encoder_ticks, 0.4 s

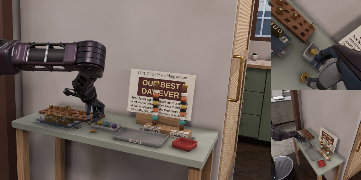R joints 112 72 -140 125 -141 42 -110, 439 -262 50, 0 0 -100, 99 13 0, 29, tips 12 18 104, 20 60 105, 5 60 105, -8 34 55, -18 33 50. Torso joints 641. Base. Camera -551 -1042 462, 84 49 -21, 51 -86 5
3322,2870,458,3467,443,2524,797,29,12,18,104,20,60,105,5,60,105,-8,34,55,-18,33,50,641,0,0,2048

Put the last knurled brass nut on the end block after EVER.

3180,2870,536,3431,359,2502,835,29,13,18,104,20,60,105,5,60,105,-8,34,55,-18,33,49,640,0,0,2048
